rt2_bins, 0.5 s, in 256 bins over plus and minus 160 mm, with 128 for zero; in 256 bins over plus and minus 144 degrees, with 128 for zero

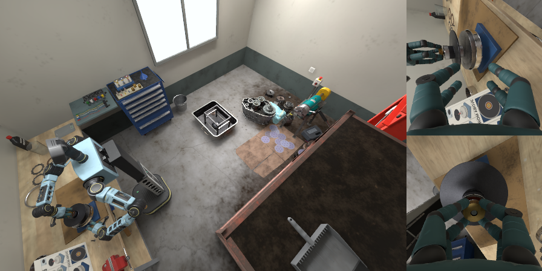R 427 91 1104, 0 0 -100, 91 -42 0, 15, tips 20 -15 129, 19 16 130, -19 15 130, -19 -15 130. L 313 272 1060, 47 -74 -48, -28 39 -88, 48, tips 19 32 131, 19 -32 131, -19 -32 131, -19 32 131. Base. Camera -369 864 2365, -30 -45 -84, -79 62 -5

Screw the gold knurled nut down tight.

0 128 128 128 128 128 87 202 129 110 135 128 157 142 128 154 141 128 100 142 128 128 128 128 128 128 147 128 128 128 128 128 128 128 128 128 128 128 128 128 128 128
